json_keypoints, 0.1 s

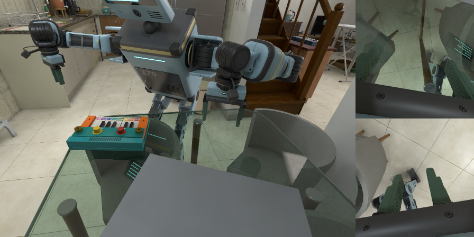R 421 -350 143, 0 0 -100, -27 -96 0, 36. L 411 412 142, -1 0 -100, 13 -99 0, 100. Base. Camera 940 481 479, -77 -33 -55, -41 91 2
{"right": {"points": [420.6, -349.9, 262.6, 428.2, -323.1, 142.6, 412.9, -377.4, 142.7]}, "left": {"points": [412.4, 411.8, 261.9, 419.0, 352.8, 141.8, 403.7, 471.4, 142.2]}, "base": [0.0, 0.0, 0.000]}

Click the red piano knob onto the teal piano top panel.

{"done": true}
